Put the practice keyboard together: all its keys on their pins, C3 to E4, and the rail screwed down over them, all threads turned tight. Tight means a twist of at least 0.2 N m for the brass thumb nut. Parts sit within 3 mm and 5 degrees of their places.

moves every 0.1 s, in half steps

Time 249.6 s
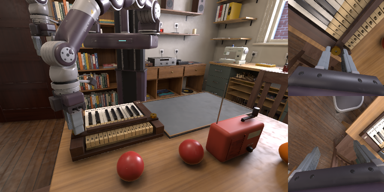C521 R389515415500600500596500473094e401396445 L445566341500600500583500445032e470464387

L501500502500382500500
L501498502500382500500
L503498501498384501500
L503498501498384501500
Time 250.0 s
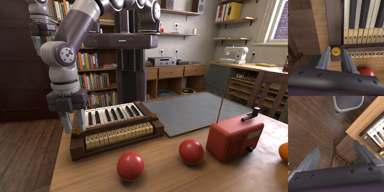C521 R389515415500600500596500473094e401396445 L445566341500600500598500517032e471464387

L501498502498382501500
L501498502497382499500
L501498502497384499500
L501498502498384501500
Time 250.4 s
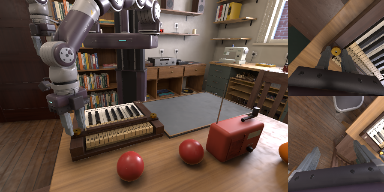C521 R389515415500600500596500473094e401396445 L445567341501600500540500591032e470464387

L501498502498382501500
L502498504498382501500
L502506504498382501500
L501512502498390501500
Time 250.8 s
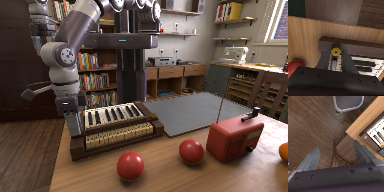C521 R389515415500600500596500473094e401396445 L445568341500600500456500590032e471465387

L501510502497432499500
L501500502497476499500
L501498502500496500500
hold
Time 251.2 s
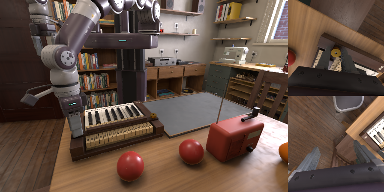C521 R389515415500600500596500473094e401396445 L445568341500600500438500579032e470466387

hold
L503498501500502500495
hold
L501498502500500500495
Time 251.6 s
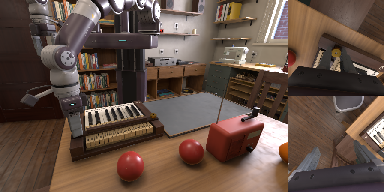C521 R389515415500600500596500473094e401396445 L445568341500600500439500579024e471466387

hold
L501498502498500501495
hold
L501498502500508500500
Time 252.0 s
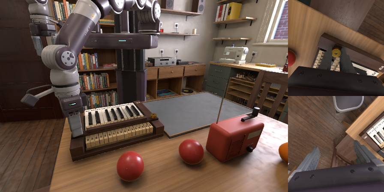C521 R389515415500600500596500473094e401396445 L445568341500600500439500579024e471466387

L501498502500544500500
L501498502502582499500
L501498502502602499500
L501498502502606499500
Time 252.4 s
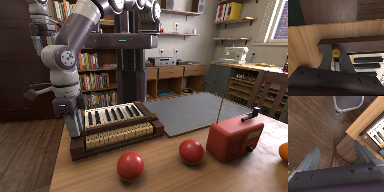C521 R389515415500600500596500473094e401396445 L445569341500600500495500600024e470466387

L501498502503606501500
L501498502503604501500
L501498502502604499500
L501496502502606499500
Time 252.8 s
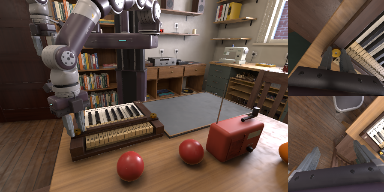C521 R389515415500600500596500473094e401396445 L445569341500600499567500574024e471466387

L501496502502606499500
L501496502502606499500
L501496502502606499500
L501496502502606499500
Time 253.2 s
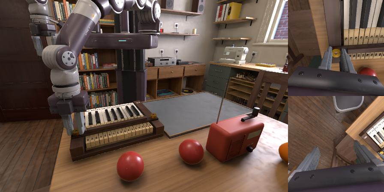C521 R389515415500600500596500473094e401396445 L445569341500600500600500506024e471466387

L501496502502608499500
L501496502502602499500
L501498502502564499500
L502498504500524500495
